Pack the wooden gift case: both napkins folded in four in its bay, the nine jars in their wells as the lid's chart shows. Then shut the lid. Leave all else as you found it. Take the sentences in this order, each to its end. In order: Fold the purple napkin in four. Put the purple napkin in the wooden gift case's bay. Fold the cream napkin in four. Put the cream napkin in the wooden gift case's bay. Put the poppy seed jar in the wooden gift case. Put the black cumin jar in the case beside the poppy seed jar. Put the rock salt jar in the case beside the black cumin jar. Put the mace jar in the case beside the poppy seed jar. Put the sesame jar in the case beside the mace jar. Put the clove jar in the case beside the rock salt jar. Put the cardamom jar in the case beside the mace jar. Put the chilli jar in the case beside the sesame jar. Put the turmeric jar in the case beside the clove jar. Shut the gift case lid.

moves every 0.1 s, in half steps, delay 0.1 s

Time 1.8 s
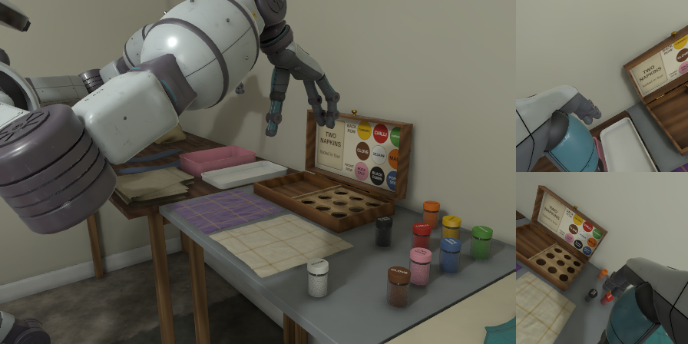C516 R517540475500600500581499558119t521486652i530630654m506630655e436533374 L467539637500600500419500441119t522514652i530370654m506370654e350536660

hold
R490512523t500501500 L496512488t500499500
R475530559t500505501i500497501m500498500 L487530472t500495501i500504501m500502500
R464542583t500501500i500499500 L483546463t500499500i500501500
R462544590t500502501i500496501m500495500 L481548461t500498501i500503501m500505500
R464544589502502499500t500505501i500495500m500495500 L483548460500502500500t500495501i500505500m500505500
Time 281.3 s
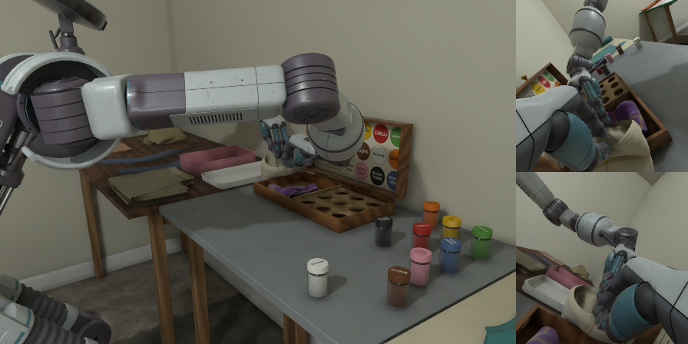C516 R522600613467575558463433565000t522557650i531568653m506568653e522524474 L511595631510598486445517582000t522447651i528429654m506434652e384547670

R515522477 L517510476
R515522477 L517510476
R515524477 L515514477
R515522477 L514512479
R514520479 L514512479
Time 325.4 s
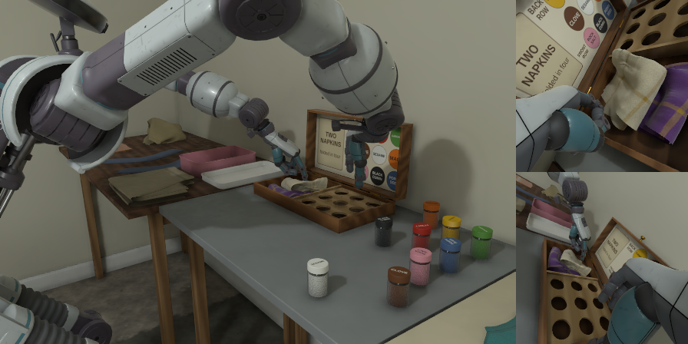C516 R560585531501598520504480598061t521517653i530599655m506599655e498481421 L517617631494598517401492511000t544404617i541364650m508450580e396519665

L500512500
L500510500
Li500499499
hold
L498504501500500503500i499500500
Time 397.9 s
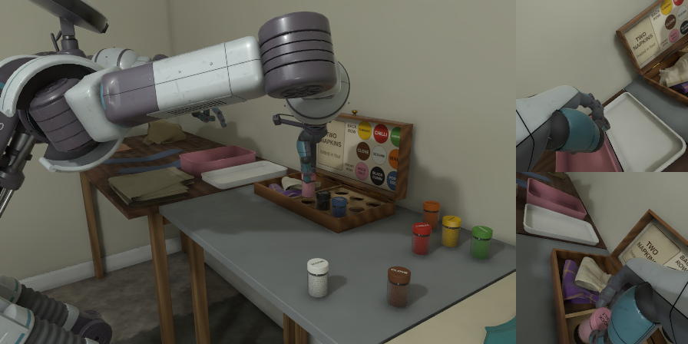C516 R532596567500600502513498599034t521530653i530583655m506585655e513507433 L444574654506600503410507457000t544404617i541364650m508450580e306517673

R502510499
hold
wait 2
R498502501
R498508501
R500514500
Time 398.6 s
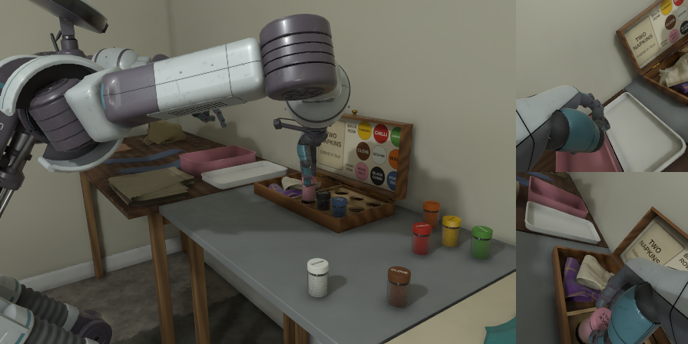C516 R532598567500600502512498599034t521530653i530583655m506585655e513508434 L444574654506600503410507457000t544404617i541364650m508450580e306517673

R500518500
R499520498
R499520498
R500520500
R500518500
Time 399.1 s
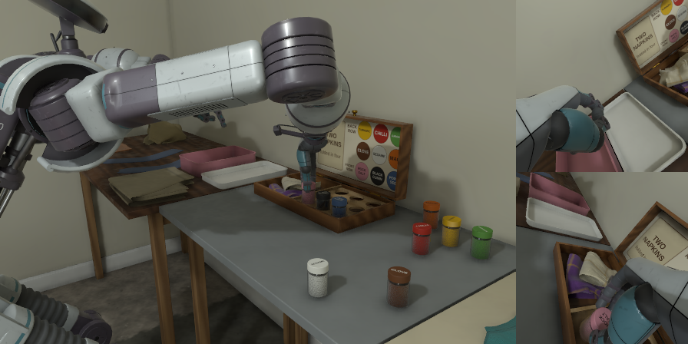C516 R531602567500600502513498599034t521530653i530583655m506585655e513509435 L444574654506600503410507457000t544404617i541364650m508450580e306517673

R500514500
R500510500
hold
hold
R500504500t502514497i499492498m500495498
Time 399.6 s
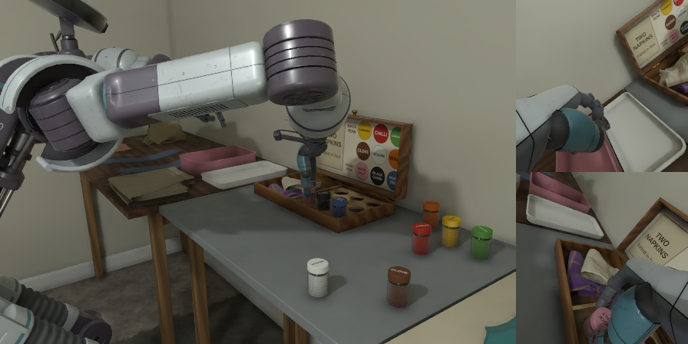C516 R532605567500600502512498599034t521530653i530583655m506585655e514510435 L444574654507600503410507457000t544404617i541364650m508450580e306517673

Rt502516496i499491498m500494498
Rt501512497i500493498m500496498
Rt500504500i500498500m500499500
Rt500499500i501500500m500501500
Ri500501500
Rt500499500m500501500
Rt500499500i500501500m500501500
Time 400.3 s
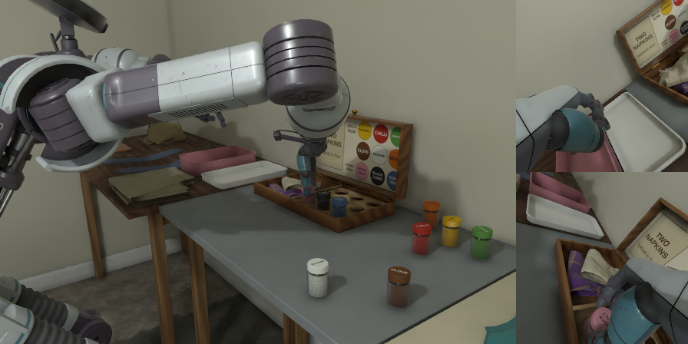C516 R532605567500600502512498599037t521528653i531585655m505586655e514510436 L444574654506600503410507457000t544404617i541364650m508450580e306517673

Rt500497500i500503500m501503500
Rt500493500i500508500m501507500
Ri499509500m500507500
Rt500496500i499506500m500505500
Rt500499500
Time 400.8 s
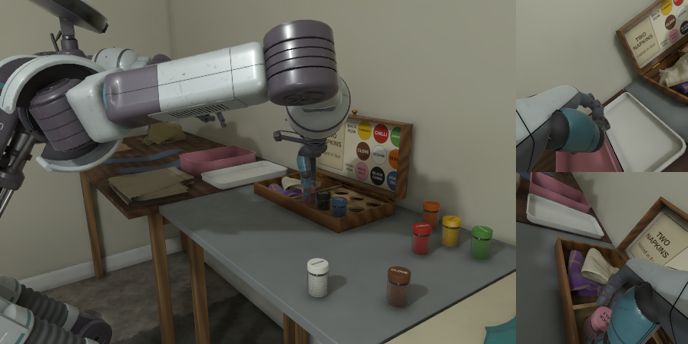C516 R532605567500600502512498599051t521522653i530593655m506593655e514510436 L444574654506600503410507457000t544404617i541364650m508450580e306517673

hold
hold
hold
R500486500
R500472500
R503456497
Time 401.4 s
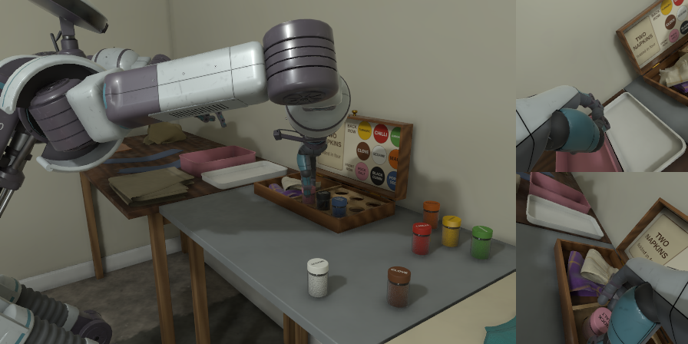C516 R532603567500600502513498599053t521521653i529594655m506594655e513509435 L444574654506600503410507457000t544404617i541364650m508450580e306517673

R508450494t500499500i500501500m500501500e492494481
R519456485
R532472476502496499500
R544488469500494497500
R551498464499492496500i500501500m500501500
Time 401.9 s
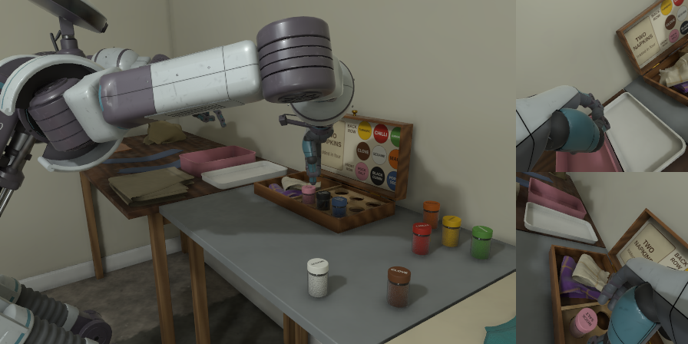C516 R538594562502600502510497599054t521521653i530595655m506595655e511509429 L444574654507600503410507457000t544404617i541364650m508450580e306517673

R557502456499492496500
R563500451501492494500
R571498445501492494500
R576500444501492494500t500499500
R578502444499492496500
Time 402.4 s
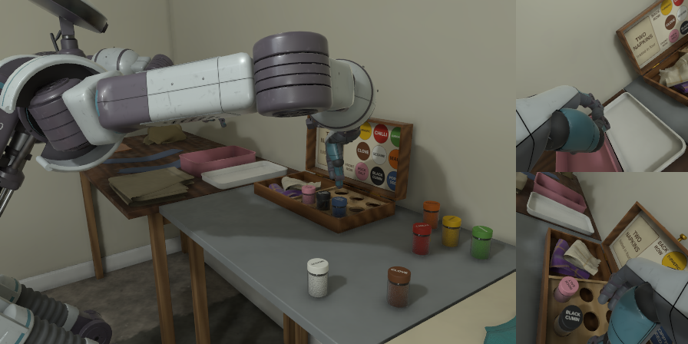C516 R555594549506600503502497600055t521520653i530596655m506596655e509515422 L444574654507600503410507457000t544404617i541364650m508450580e306517673

R578500447499490496500
R577500448499492496500
R576502451501492494500i500501500e499524493
R573500456499492493500
R571502461499492493500
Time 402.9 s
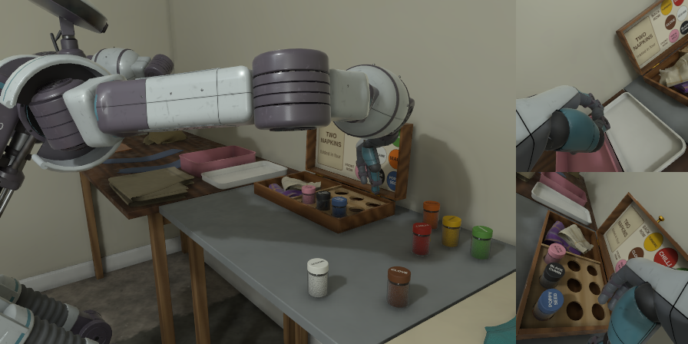C516 R574594537510599504495497600056t521520653i530596655m506596655e509519420 L444574654507600503410507457000t544404617i541364650m508450580e306517673

R570500469499492496500
R570502475499494496500t500499500m500501500
R573502479499494496500
R573502479499494496500
R570504482499494496500
